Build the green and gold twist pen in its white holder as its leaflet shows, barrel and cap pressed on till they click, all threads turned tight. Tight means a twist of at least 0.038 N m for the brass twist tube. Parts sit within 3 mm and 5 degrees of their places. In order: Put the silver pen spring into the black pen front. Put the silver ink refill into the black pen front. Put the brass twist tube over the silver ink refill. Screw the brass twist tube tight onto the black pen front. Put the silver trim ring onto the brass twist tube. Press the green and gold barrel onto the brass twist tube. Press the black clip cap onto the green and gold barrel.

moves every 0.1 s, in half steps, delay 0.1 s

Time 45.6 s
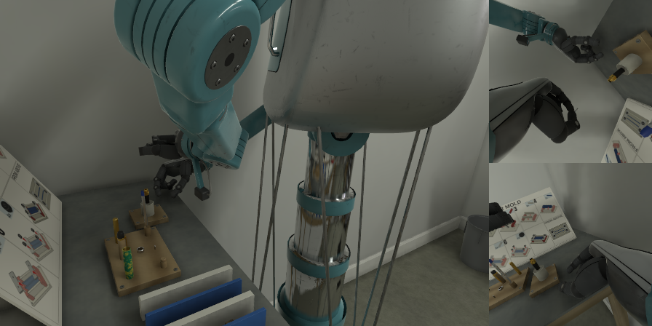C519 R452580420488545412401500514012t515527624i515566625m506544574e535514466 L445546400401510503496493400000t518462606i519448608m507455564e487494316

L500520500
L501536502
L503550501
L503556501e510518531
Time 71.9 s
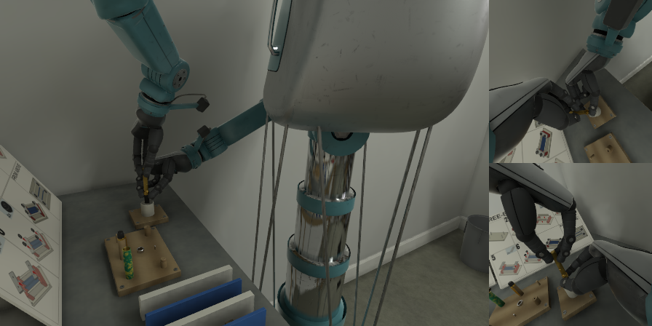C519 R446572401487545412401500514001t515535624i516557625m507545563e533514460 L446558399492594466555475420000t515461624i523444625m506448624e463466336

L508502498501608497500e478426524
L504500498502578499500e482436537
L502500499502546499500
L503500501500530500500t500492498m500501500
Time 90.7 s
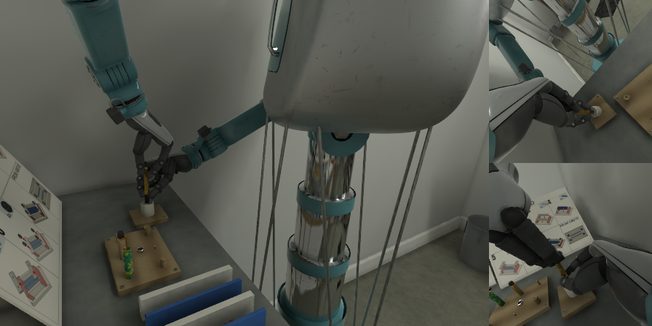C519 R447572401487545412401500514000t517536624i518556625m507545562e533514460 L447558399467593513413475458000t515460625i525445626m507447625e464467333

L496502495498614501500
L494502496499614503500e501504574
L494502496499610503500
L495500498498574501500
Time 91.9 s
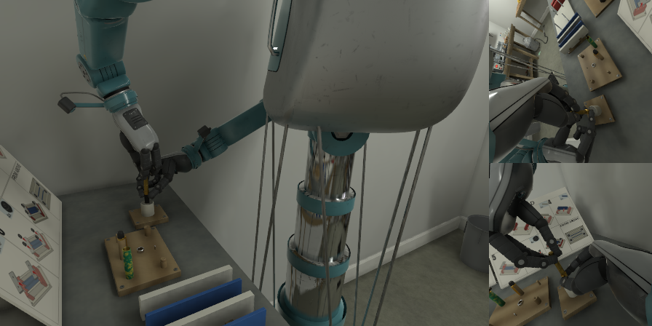C519 R446572401487545412401500514000t517536624i518556625m507545562e533514460 L446558398493594535418475552001t515461625i525444626m507446625e465469349

L505500502500448500500t500508500i500493500m500491501e495496465
L505500502500424500500t500508500i500493500
L503498501500404500500t500506499i499496500
L504500503500392500500t500502500i499499500m500499500e500494434
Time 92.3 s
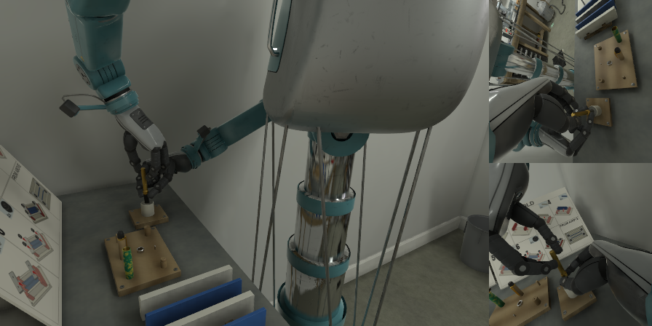C519 R446572401487545412401500514000t517536624i518556625m507545562e533514460 L446558399477594527403475506018t515470624i524437625m507437626e464469339

Rt502519493i502483493 L504500505500386500500
L503498507502392499500t500499500e497480455
L503498507502406499500e494474472
L501498506502416499500
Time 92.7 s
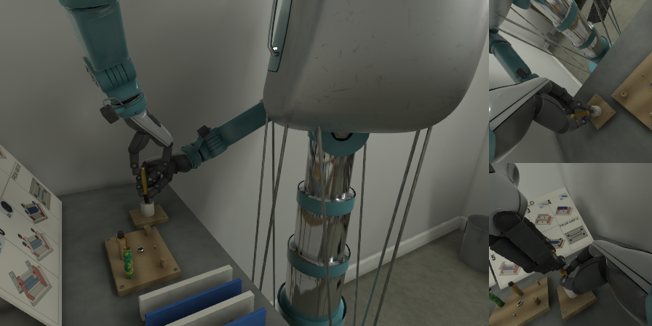C519 R446572401487545412401500514000t517536624i519557625m507545562e533514460 L447558399464593504426474438018t515470624i524437625m507437625e463465330

L502502504501422497500e499492487
L500500504501424497500e508510483
L500500504499426498500
L497500504500420500500
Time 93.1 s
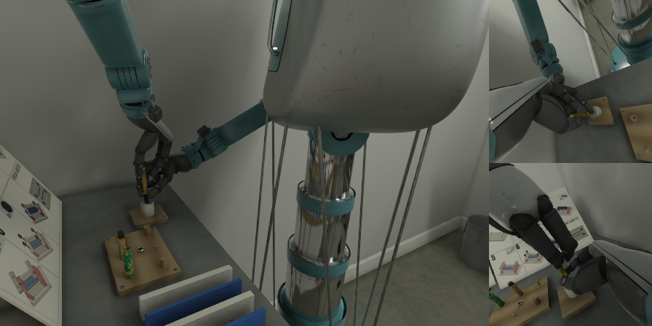C519 R446572401487545412401500514000t517536624i519557625m507545562e533514460 L447558399468594485469475408018t515469624i524437625m507437626e464465328

L495500504500410500500
L494500505500398500500
L493500503500390500500
L490500502499386503500
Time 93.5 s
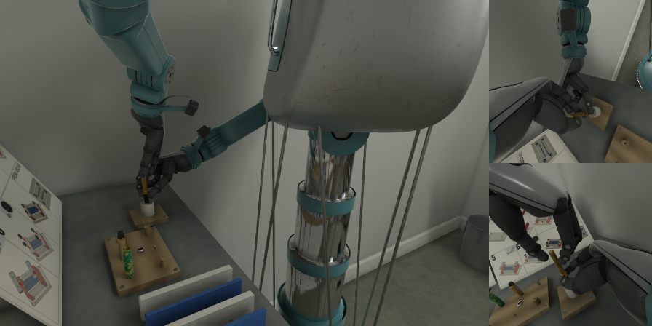C519 R446572401487545412401500514000t517536624i519557625m507545562e533514460 L447558399486594468535475410018t515469624i524437625m507437626e470477327

L492500502499386503500e524548542
L493502499498386501500e519540551
L492500497498386501500
L494500496497386499500
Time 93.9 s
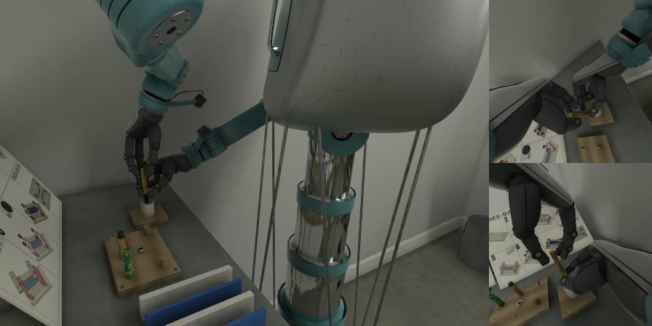C519 R446572401487545412401500514000t517536624i519557625m507545562e533514460 L446558399513594467590475464018t515469624i524437625m507437626e474486336

L496500495499386498500e521524563
L496502495499386498500
L497502495498386501500
L499502494497386499500e515508557
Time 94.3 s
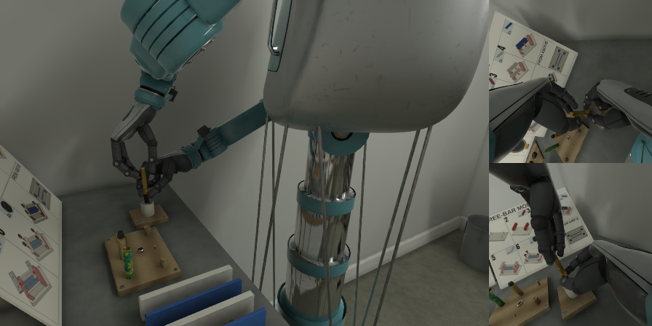C519 R446572401487545412401500514000t517536624i519557625m507545562e533514460 L445558399533594488587474541018t515469624i524437625m507437626e479490349

L501502493497386499500e502492547
L503500492497386499500e486474537
L503500492498388501500e477466522
L503498492498388501500e476466509
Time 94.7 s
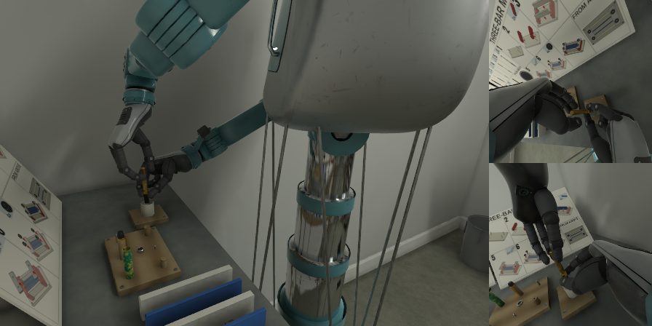C519 R446572401487545412401500514000t517536624i519557625m507545562e533514460 L446558399532593515529475592018t515469624i524437625m507437626e477486357

L504498494500386500500e475470498
L503498496500400500500e482478489
Rt502518494i500482492 L501500497499440498500
hold
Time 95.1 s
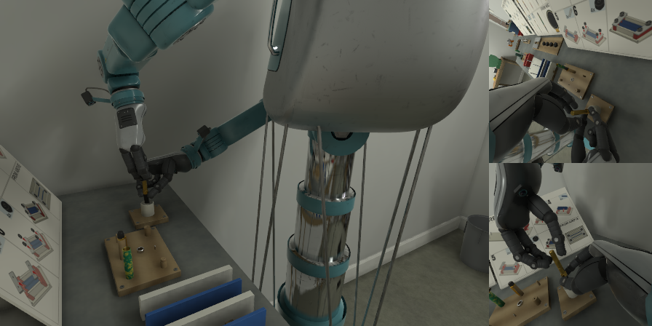C519 R446572401487545412401500514000t517536624i519557625m507545562e533514460 L446558399516594531469475592018t515469624i524437625m507437626e474482356

L501500502500498500500
Ri503483493
hold
Li500501500m500502500
Lt500496500i500505500m500506500
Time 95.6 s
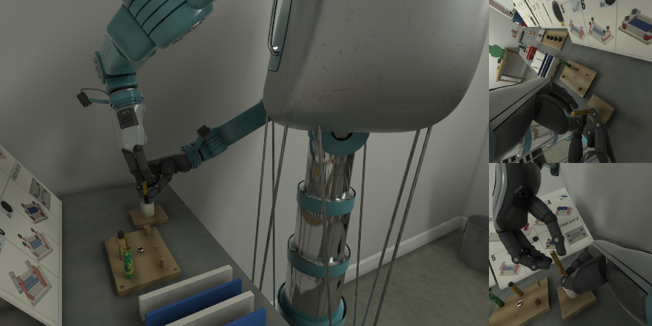C519 R446572401487545412401500514000t517536624i516556625m507545562e533514460 L446558399515594532465475590017t515469624i524437625m507437625e473482355

L500500500500504500500
Lt500496500i500505500m500506500
L498498501500506500500t500496500i500505500m500506500
L498498501500506500500t500496500i500505500m500506500
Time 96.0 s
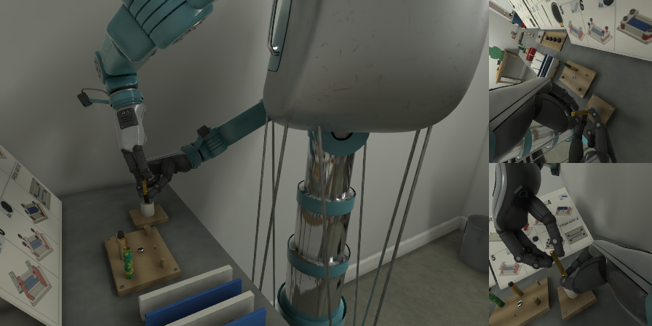C519 R446572401487545412401500514000t517536624i516556625m507545562e533514460 L446558399516594531467475591008t515466624i524442626m507444626e473482356

L500500500500506500500t500499499i500501499m500501499
L500500500500506500500t501496498i499503498m500501498e492492497
L500500500500508500500t501492497i499504498m499502498e490488498
L498500501500526500500t501491497i499505498e494488505
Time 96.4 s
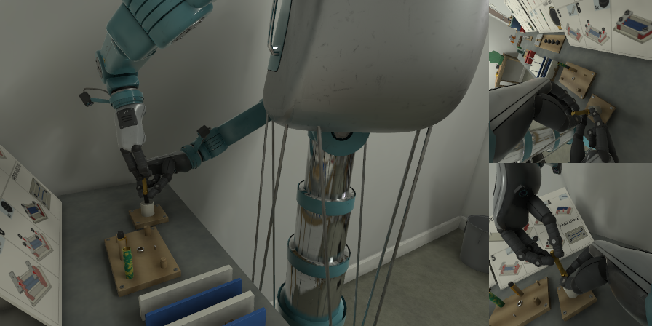C519 R446572401487545412401500514000t517536624i516556625m507545562e533514460 L446558399517594530471475593004t515464624i524443625m507448624e472481356

L496500502500552500500t501492498
L495500504500580500500i499506498m500501499
Rt501518493 L496500506502600499500
L497500508503610501500m500501500
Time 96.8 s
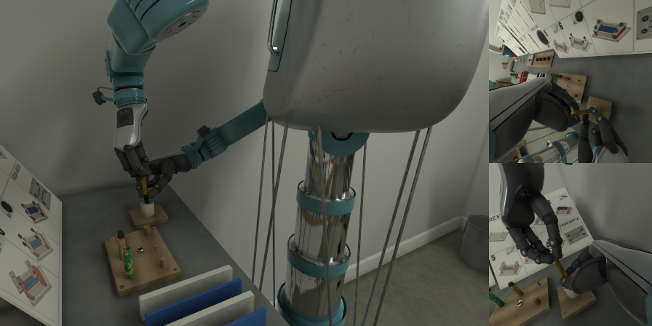C519 R446572401487545412401500514000t517536624i516556625m507545562e533514460 L446558399527594523504475597001t515462623i524443625m506450623e472479357

L499500507501612502500i498507498
L499500507500614500500
L502500508500614500500e481478469
L503500507502612499500e479474464
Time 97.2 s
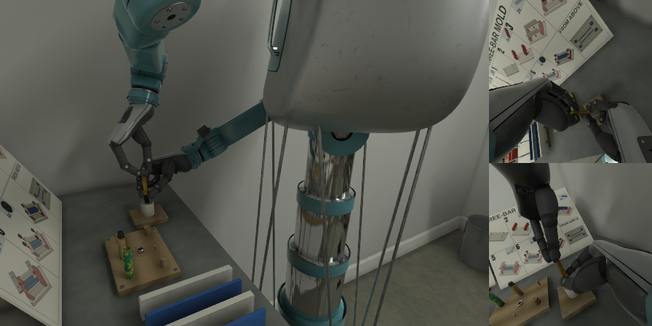C519 R446572401487545412401500514000t517536624i516556625m507545562e533514460 L445558399535594493579475556000t515462623i524443626m506450623e469476352

L505500506502612499500e480472461
L507500506500612500500e481470458
L506498504500614500500t502493498i499508497m500501499e482468457
L507500501502612499500
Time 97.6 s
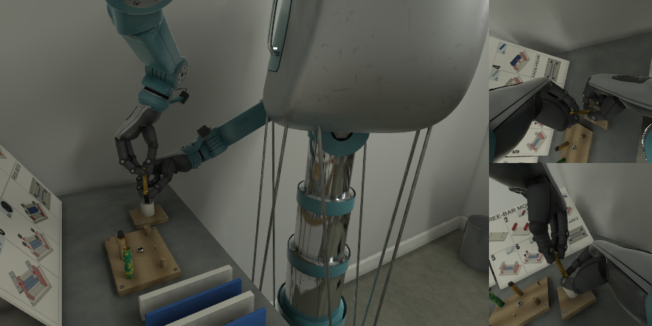C519 R446572401487545412401500514000t516536624i516556625m507545562e533514460 L446558400518594470595476481000t515462623i524444626m506450623e465470344

L507500501502612499500e495488443
L509500500500612500500
L508500498500614500500
Rt501519493 L507500497500614500500t501493498i498505499m500501500
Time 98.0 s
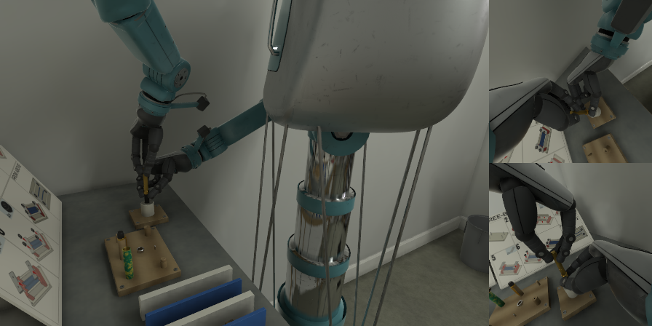C519 R446572401487545412401500514000t516536624i516556625m507545562e533514460 L446558400494593465559475423000t515461623i525445625m506451623e464468336

L507500497501612497500e476428515
L505500497501588497500e478428539
L500498500500554500500
L500498500500532500500
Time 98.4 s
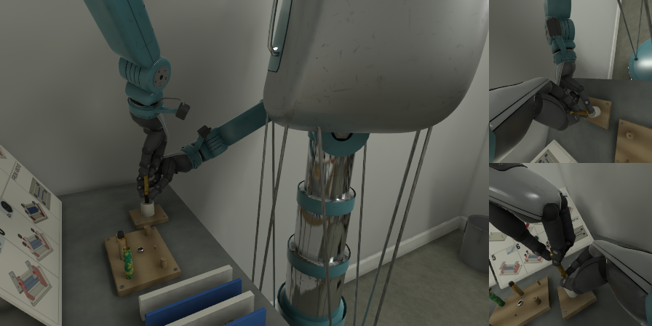C519 R446572401487545412401500514000t516535624i516556625m507545562e533514460 L447558399471594480486475404000t515462624i524445626m506451623e459453339

L502500499500526500500t501491498i499506498m500502500
L502500499500526500500e497474532
L502500499500526500500e498482525
L499500498500526500500e501492506
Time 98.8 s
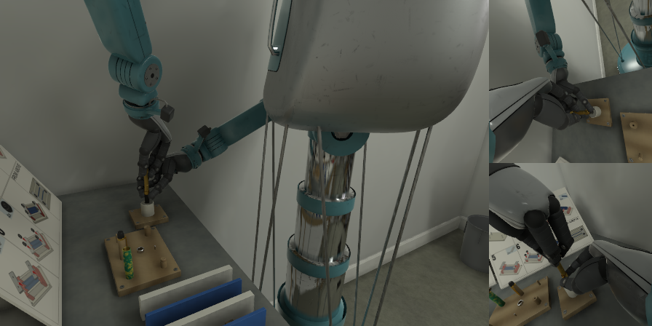C519 R446572401487545412401500514000t516535624i516556625m507545562e533514460 L447558399468593485470475408000t515461624i524446626m506451624e459448344

L500500500500526500500
L500500500500528500500
L501500497500542500500
L501500497500558500500e520574440
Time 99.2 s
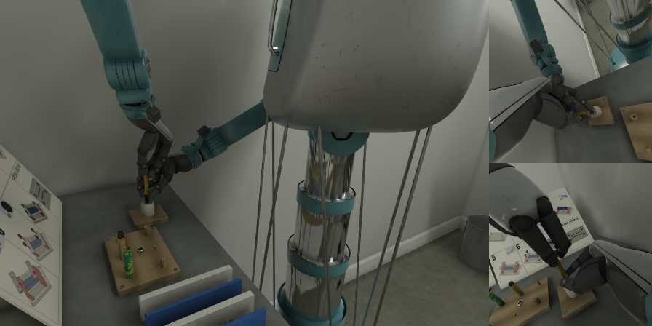C519 R446572401487545412401500514000t516535624i516556625m507545562e533514460 L447558399465593493450475417000t515461624i525446626m506451624e460454337

L500500496500566500500e525574453
L498500492501580502500e522564481
L497500493501598502500
L495500494501610502500
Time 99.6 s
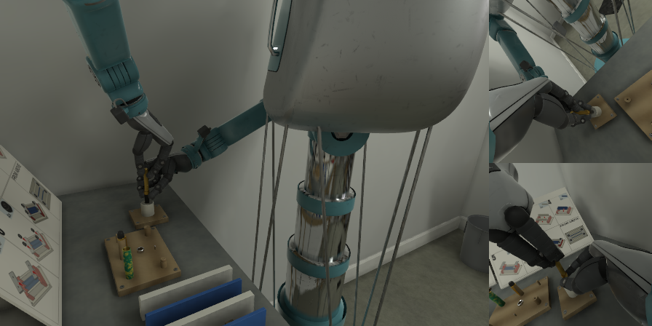C519 R446572401487545412401500514000t516535624i516556625m507545562e533514460 L447558399466594511415475453000t515461624i525446626m506451624e464467332

L494500496501614502500t501490497i498507498m500503499
L495502498501616502500e501502572
L495502498499614503500
L495500498499586503500
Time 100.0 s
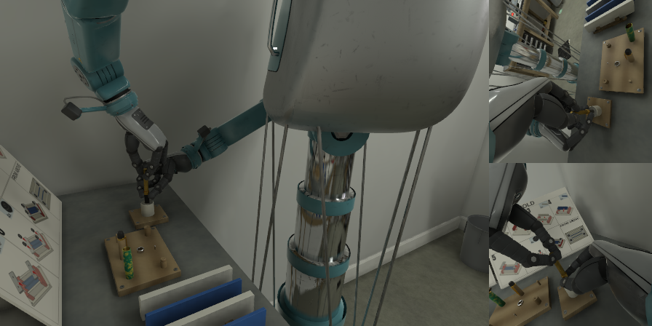C519 R446572401487545412401500514000t515535624i516556625m507545562e533514460 L447558399485593533408475529000t515461624i525446626m506452624e464469346

L496500500498542501500
hold
L498500501499502503500
hold
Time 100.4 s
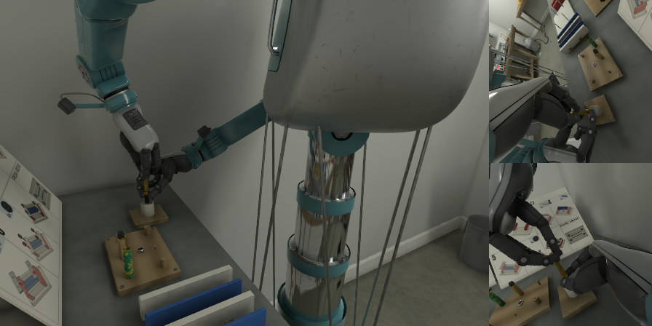C519 R446572401487545412401500514000t515535624i516556625m507545562e533514460 L446558399495594535419476554000t515461624i525446626m506452625e465469349

hold
L500500500500492500500
L502500499500482500500t501495497i499503498m500498499
L503500501500458500500t500503499i499496499m501490500
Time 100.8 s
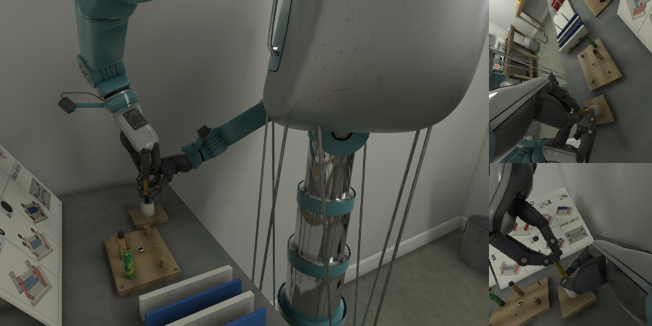C519 R446572401487545412401500514000t515535624i516556625m507545562e533514460 L446558399493594535418475551000t515461624i525446626m506452625e465469348

L503500501500434500500t500507500i500491500m501487501e495496456
L505498502500410500500t500508501i500492500m501487502
L505498502500394500500t501506501i500495500m500493501e497492433
L504498505502388499500t500503500m500498500
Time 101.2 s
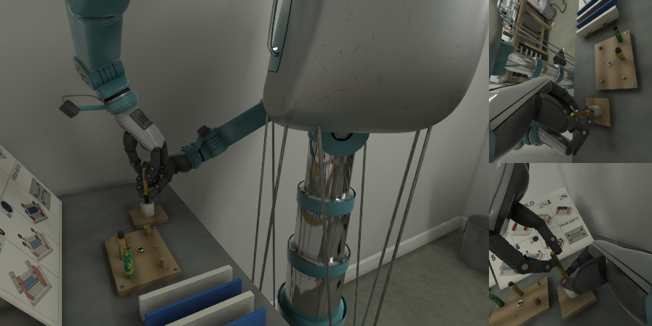C519 R446572401487545412401500514000t516535624i516556625m507545562e533514460 L446558399479594528404475513014t515467624i524438626m507439625e464469341

L503500505502390499500t501500500i499500500e498484448
L503500507502400499500t500499500
L501500506500412500500
L502500504499420498500e495482489
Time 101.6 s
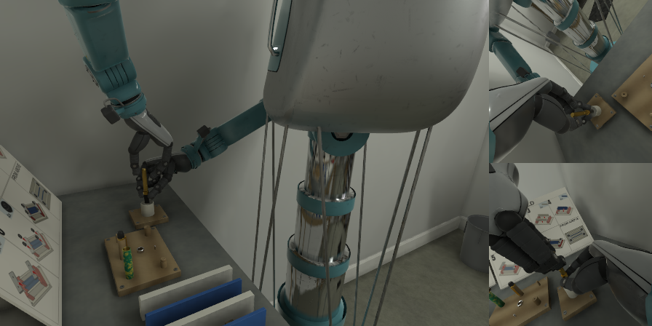C519 R446572401487545412401500514000t515535624i516556625m507545562e533514460 L447558399464593506422474442018t515470625i524437625m507437625e464466330

L500500504501424497500e504502485
L500500504501426497500
L500500504500424500500
L498500505500414500500
